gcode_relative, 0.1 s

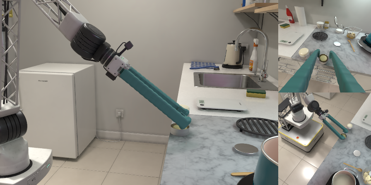R 899 -191 63, 78 7 -62, 10 -100 0, 60. Camera 913 -1104 374, -17 95 -24, 98 18 1

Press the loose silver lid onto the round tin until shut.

G91 G1 X18.6 Y-8.7 Z1.5 A0.1 B-0.7 C0.0 S94.3
